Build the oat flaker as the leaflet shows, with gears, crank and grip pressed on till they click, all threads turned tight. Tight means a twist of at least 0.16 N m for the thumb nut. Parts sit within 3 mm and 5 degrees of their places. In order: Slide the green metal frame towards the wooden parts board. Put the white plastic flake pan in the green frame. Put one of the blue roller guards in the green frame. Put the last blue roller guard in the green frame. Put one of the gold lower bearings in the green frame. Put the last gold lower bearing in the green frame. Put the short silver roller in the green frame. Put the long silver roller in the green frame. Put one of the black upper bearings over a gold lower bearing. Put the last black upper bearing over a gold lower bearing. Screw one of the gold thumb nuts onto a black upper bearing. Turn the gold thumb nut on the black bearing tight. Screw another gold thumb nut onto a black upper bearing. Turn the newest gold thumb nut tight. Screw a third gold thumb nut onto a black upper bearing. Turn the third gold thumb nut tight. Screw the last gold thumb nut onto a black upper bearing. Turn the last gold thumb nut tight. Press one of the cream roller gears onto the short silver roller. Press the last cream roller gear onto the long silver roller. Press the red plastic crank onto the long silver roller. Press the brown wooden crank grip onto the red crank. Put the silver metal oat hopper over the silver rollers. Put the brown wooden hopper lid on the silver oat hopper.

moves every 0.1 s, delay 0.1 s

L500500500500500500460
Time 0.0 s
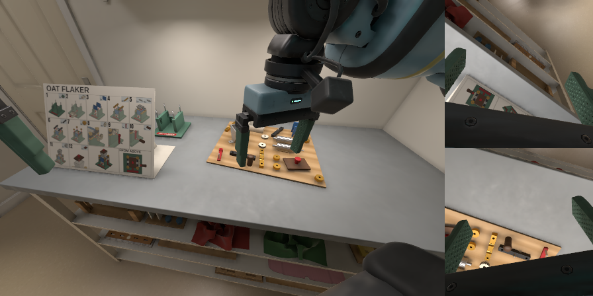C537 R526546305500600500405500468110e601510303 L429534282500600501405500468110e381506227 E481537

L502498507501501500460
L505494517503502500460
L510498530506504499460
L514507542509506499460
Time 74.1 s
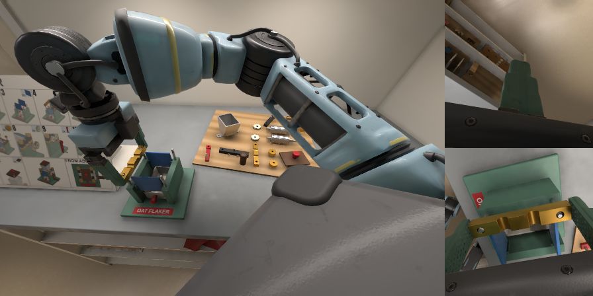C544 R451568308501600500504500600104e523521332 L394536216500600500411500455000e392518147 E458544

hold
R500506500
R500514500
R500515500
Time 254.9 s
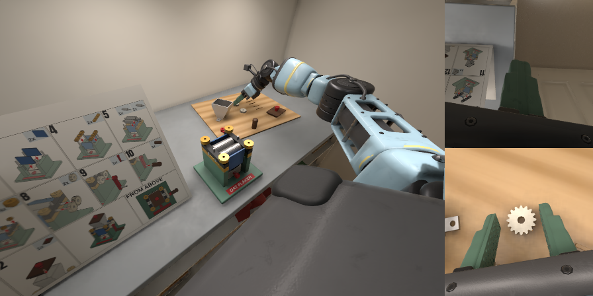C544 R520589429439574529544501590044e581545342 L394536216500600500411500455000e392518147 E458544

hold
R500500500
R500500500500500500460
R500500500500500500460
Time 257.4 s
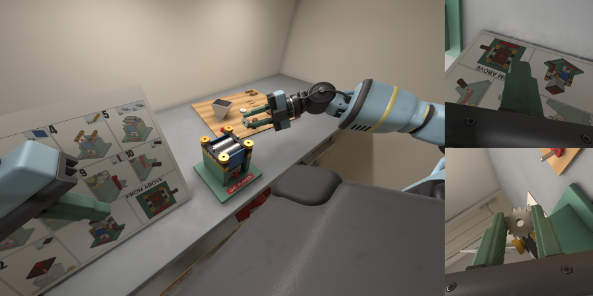C544 R522569351407536504533590471028e632545303 L457561279532592524423540450000e391513203 E458544

R502508476490502503500 L541519543505497493500
R501505488 L540520542505498493500
L539520541504498494500
L535519539503498495500e524512537
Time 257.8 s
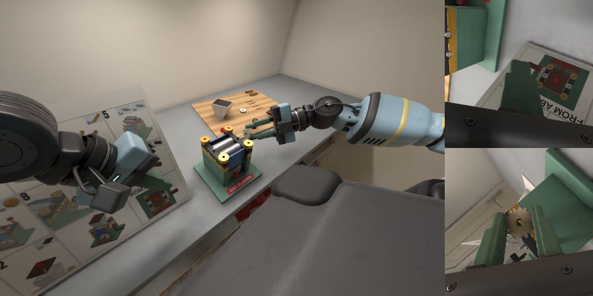C544 R522572342405533502529587459028e636546295 L476570297541586530430551450000e399519222 E458544

L532518535503498496500e523510531
L524514526503499497500e519508523
L514511517502500498500e512507514
L506505509e505504506
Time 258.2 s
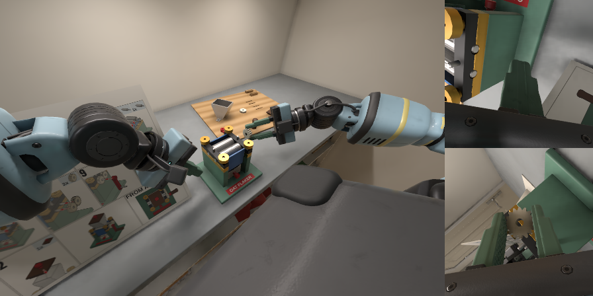C544 R522572342405533502529587460028e636546295 L488576310545583533434556450000e409523236 E458544

Le501503502
hold
hold
R493500495499500500500 L504502504
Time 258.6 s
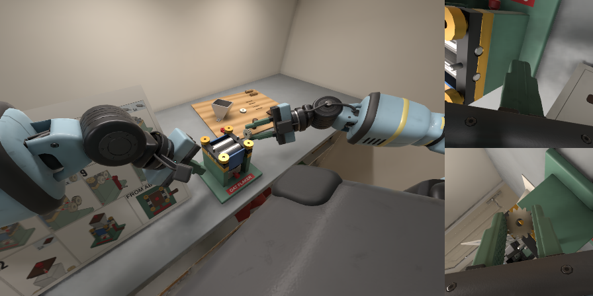C544 R522572342405533502529587460028e636546296 L489577312546582534434557451000e410525238 E458544

R486500490 L508503509501499501500
R486501489 L509504511
R488501490 L509503509
R490500492 L508502507
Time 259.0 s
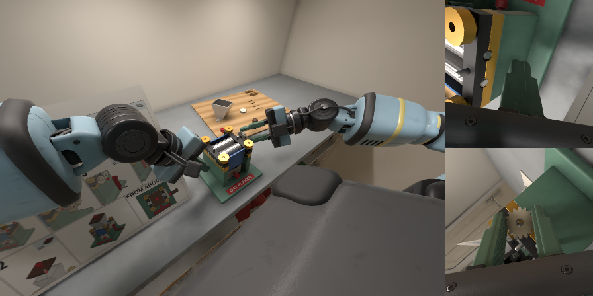C544 R517572339406533501529586459028e635545298 L493579315545582535434557451000e413526240 E458544

R491499493 L505500505
L502500502
hold
hold
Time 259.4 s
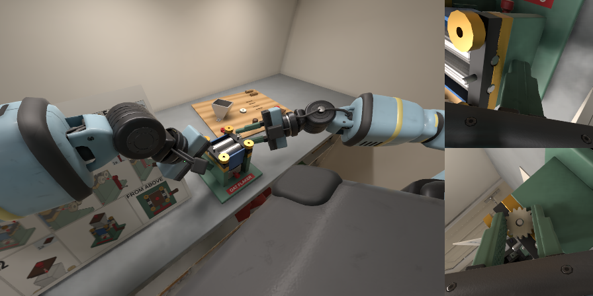C544 R515572337406533502529586459028e634543300 L494579317545582535434557450000e416526243 E458544

R500501500500499501510
R500501500500500501508
R500500500500500500500
hold
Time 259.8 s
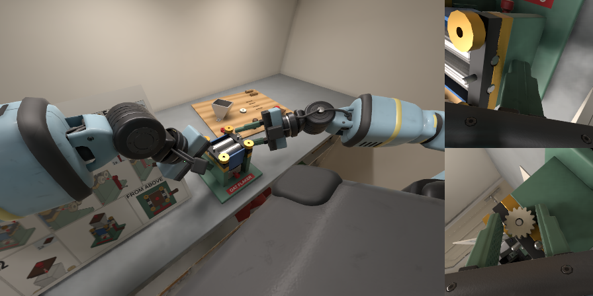C544 R514572336405532501529587459036e634544300 L494579317545582535434557450000e416526242 E458544

R501500502
R504501504
R506501506
R506500506
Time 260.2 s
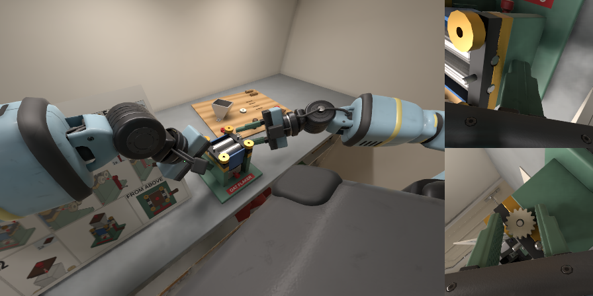C544 R515572337405532501529586459036e634544300 L494579317545582535434557450000e416526242 E458544

R504500504
R503500502
hold
hold
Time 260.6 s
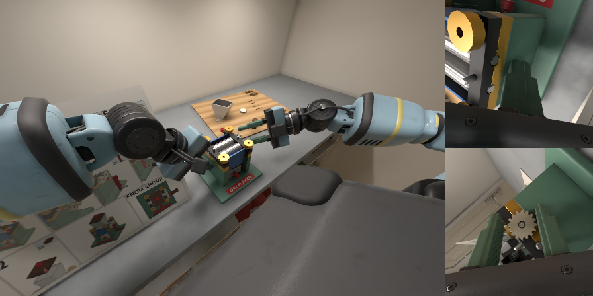C544 R517572339405532501529586459036e634544299 L494579317545582535434557450000e416526242 E458544

R500500500500500500476
hold
hold
hold
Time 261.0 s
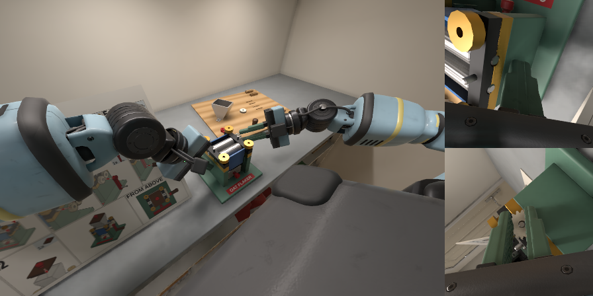C544 R517572339405532501529587459012e635544299 L494579317545582535434557450000e416526242 E458544

R499501500
R497501498
R494500496
R492500495
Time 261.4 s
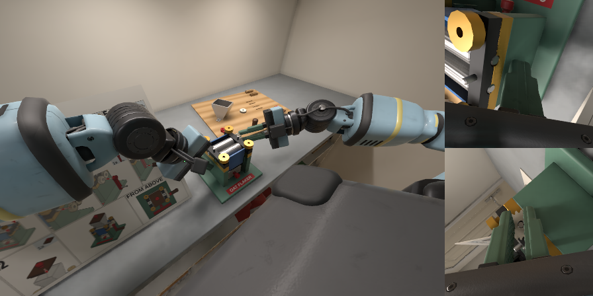C544 R516572338405532501529587459012e634544299 L494579317545582535434557450000e416526242 E458544

R490500493
R487500490
R485500488
R485501488
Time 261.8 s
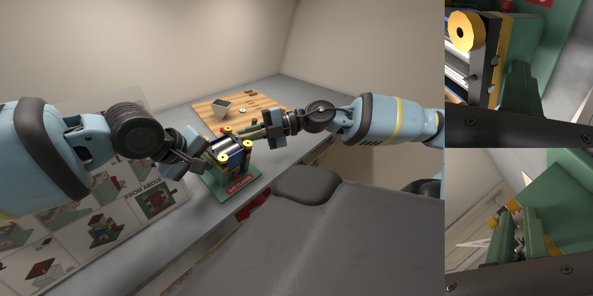C544 R515572338406533504528587459012e633543299 L494579316544583534434556450000e415526242 E458544

R486501489
R490501491
R494501494e499506503
R499501498
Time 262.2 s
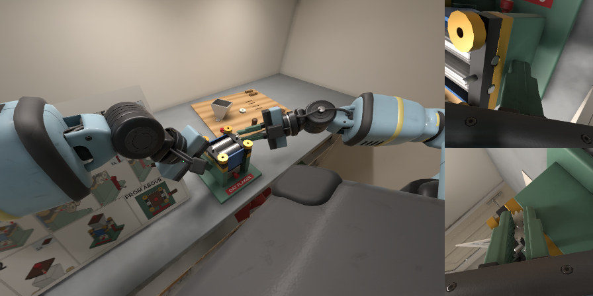C544 R515572338406533503528587459012e634543299 L494579316544583535434556450000e415526242 E458544

R503500501
R504500502
R504500503500500500524
R502500502500500500500
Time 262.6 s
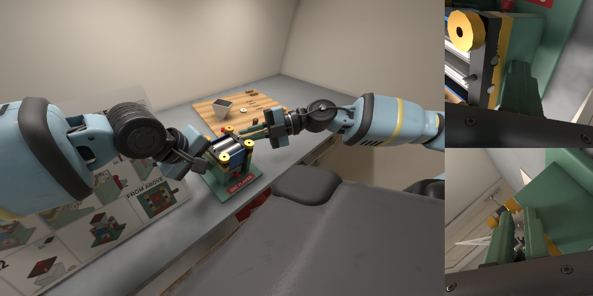C544 R517572338405532501529586459012e634544299 L495579317545582535434557451000e416526243 E458544

L501500501
hold
hold
R501501501
hold
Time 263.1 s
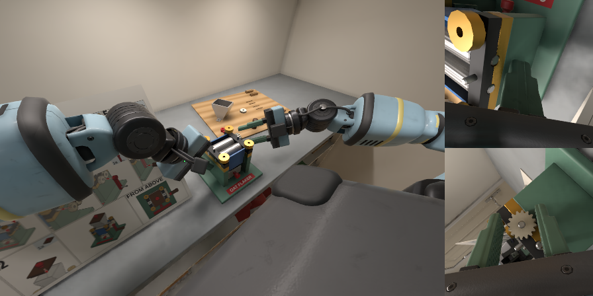C544 R517572339405532501529586459036e635544299 L494579317545582535434557450000e416526242 E458544

hold
hold
R495499496
R491499492
R493500494
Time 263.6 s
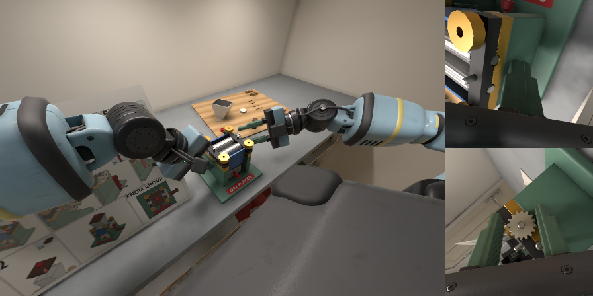C544 R516572338405532501529587459036e634544299 L494579317545582535434557450000e416526242 E458544

hold
hold
R501501501500500500464
hold
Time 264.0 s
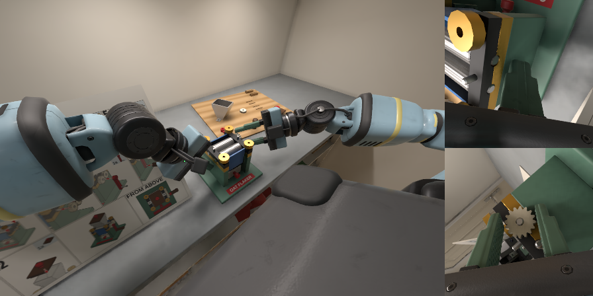C544 R514572336405532501529586459036e634544300 L494579317545582535434557450000e416526242 E458544

hold
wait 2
R502500501
R503500502
R503500503
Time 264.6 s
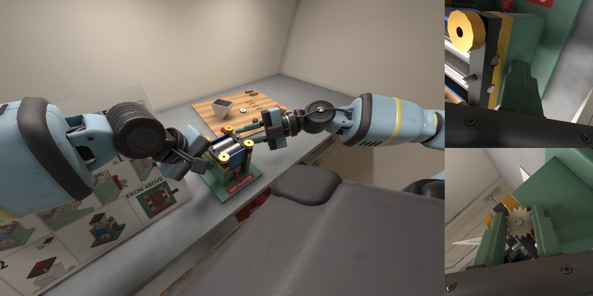C544 R514572336405533501529586459028e634544300 L495579317545582535434557450000e416526242 E458544

R503500502
hold
hold
R503500502500500500510
R503500502500500500508
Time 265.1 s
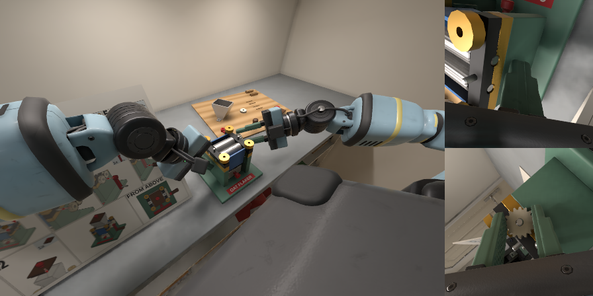C544 R515572337405533501529586459028e634544300 L495579317545582535434557450000e416526243 E458544

hold
hold
hold
hold
R507500507
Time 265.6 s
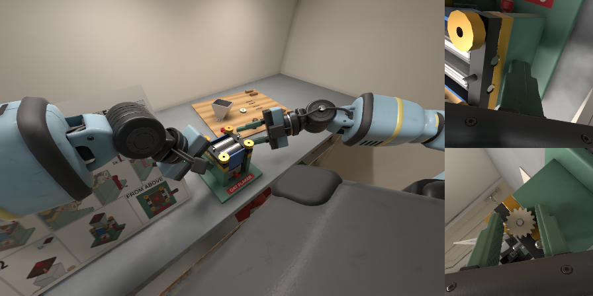C544 R515572337405533501529586459036e634544299 L494579317545582535434557450000e416526242 E458544

R514498515502500499500
R514494527510499496500
R510492538520498492508e494499511
R508497548528496487500e491500518
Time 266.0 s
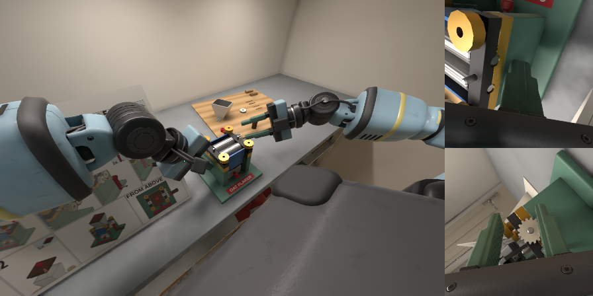C544 R520570346407536504533589469036e634544299 L494579317545582535434557450000e416526243 E458544

R509503553533495484500
R510505553535493482500
R510506550534491481500
R510506549533490479500
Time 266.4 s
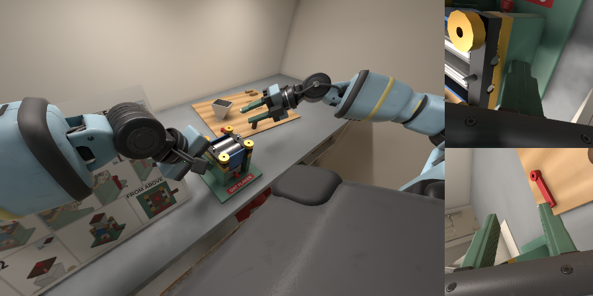C544 R524571368417553518556581518044e629543307 L494579317545582535434557450000e416526243 E458544

R510506549532489478500
R511506551530487476500
R511507551528486475500
R511509548524487477500
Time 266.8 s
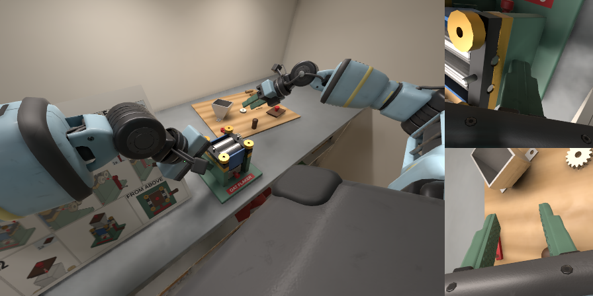C544 R529573390433567532569540560044e622542317 L494579317545582535434557450000e416526243 E458544

R510511545520488479500
R507512534513491485500
R504510522507495491500
R503506511504498495500
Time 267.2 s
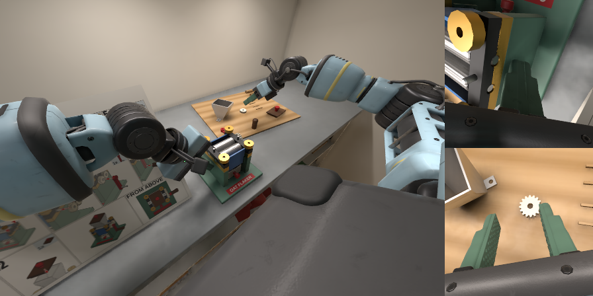C544 R532577407446574541564504577044e613543326 L494579317545582535434557450000e416526242 E458544

hold
hold
R496509503
R492518506
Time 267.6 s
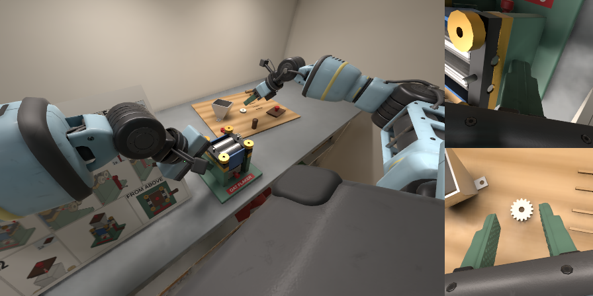C544 R532579409448574542563500577044e611543327 L494579317545582535434557450000e416526243 E458544

R490524508
R490525508
R492521507
R495514505
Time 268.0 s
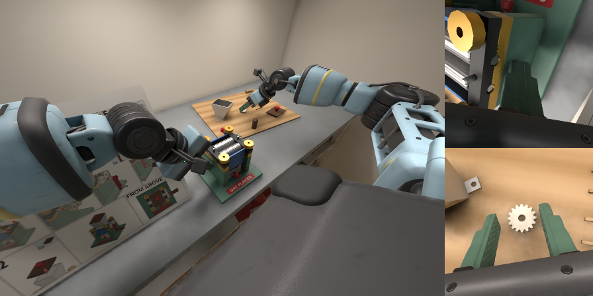C544 R528589412448574542563501577044e607545330 L494579317545582535434557450000e416526242 E458544

R498507502e498497502
hold
hold
R501501500500500500460
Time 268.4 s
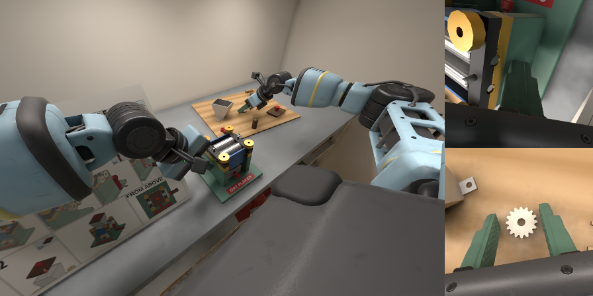C544 R527591413448574542564501577044e605544331 L494579317545582535434557450000e416526242 E458544

R500501501500500500460
R500500501500500500464
hold
hold
hold
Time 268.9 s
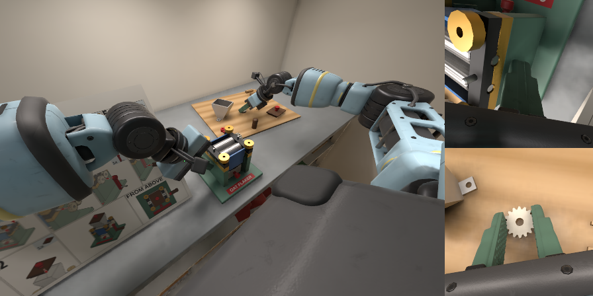C544 R527591413448574542564501577028e605544331 L494579317545582535434557450000e416526242 E458544

R500490497499501501500
R500479492497502503500
R501472481492505509500
R500470467487509515500
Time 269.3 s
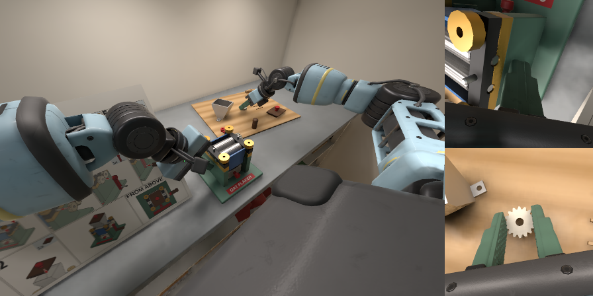C544 R527585410446573541565506576028e607544330 L495579317545582535434557450000e416526242 E458544

R500474453481512521500
R500481444476513524500
R500485441471514525500
R499486441468513525500
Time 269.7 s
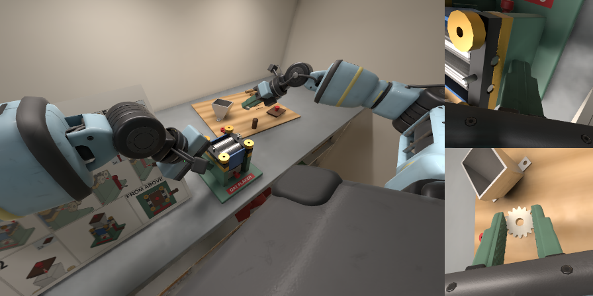C544 R527574389431565531569548554028e619543320 L494579317545582535434557450000e416526242 E458544

R500486441467512524500
R500486442466510523500e525504466
R500487440464508521500
R500488440464507519500
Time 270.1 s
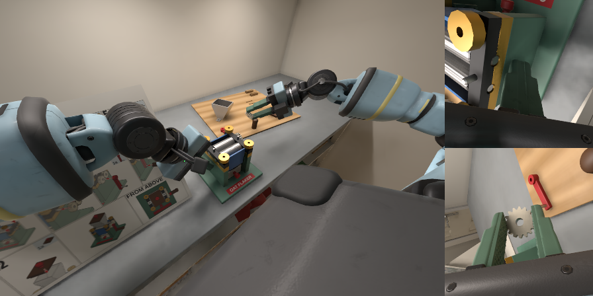C544 R527568363414549516551586508028e631543306 L494579317545582535434557450000e416526243 E458544

R501499444468505515500
R501510452474503511500
R501515466481501507500
R501514479488500505500
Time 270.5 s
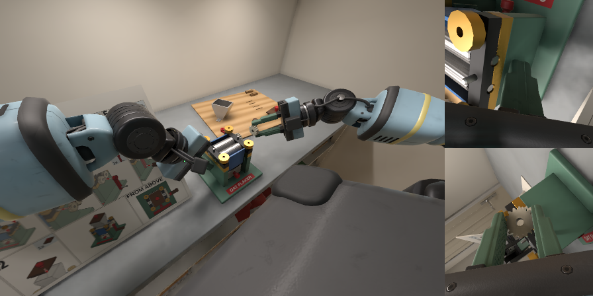C544 R527569340406535503532588466028e638544291 L494579317545582535434557450000e416526243 E458544

R501508491e501507495
R500503498
hold
R500501501499500500500
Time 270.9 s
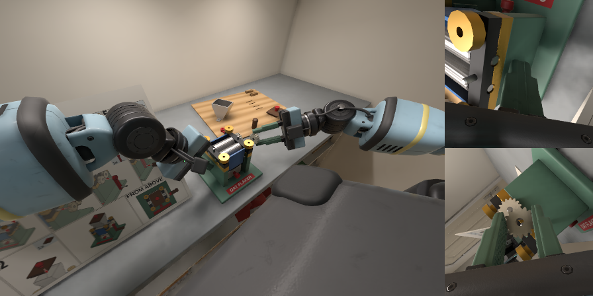C544 R527572336405532501529587460028e639546288 L494579317545582535434557450000e416526242 E458544

hold
hold
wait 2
R496500496
R490500491
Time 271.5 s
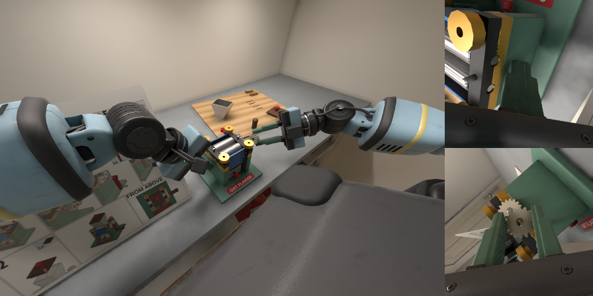C544 R527572336405532500529586459028e639546288 L494579317545582535434557450000e416526242 E458544

R487500490500500499500
R487500490
R488500491
R491500493
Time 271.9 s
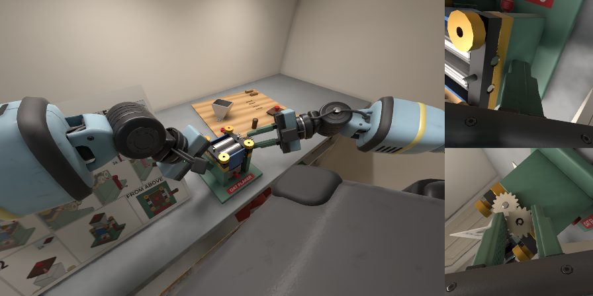C544 R522572332406533500530586459028e638544291 L494579317545582535434557450000e416526243 E458544

R495500496
hold
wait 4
R500501501
hold
